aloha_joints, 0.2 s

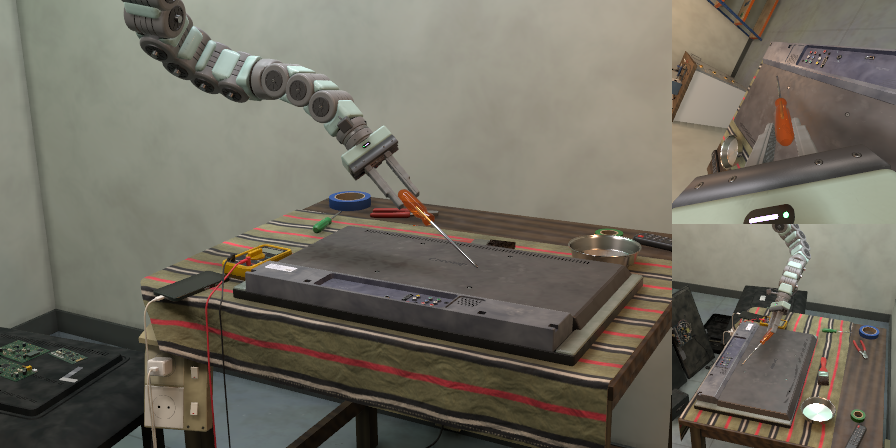R joints -7 -3 -23 26 126 14 53, 609 122 936, 74 -12 -66, -55 -67 -50, 28. Torso joints 494. Base. Camera 1484 -1513 1438, -52 81 -29, 85 53 -4
[-0.126, -0.055, -0.400, 0.446, 2.205, 0.238, 0.923, 0.26, 0.494, 0.000, 0.000, 0.000]

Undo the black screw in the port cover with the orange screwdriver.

[-0.074, -0.032, -0.457, 0.500, 2.391, 0.338, 0.845, 0.01, 0.494, 0.000, 0.000, 0.000]
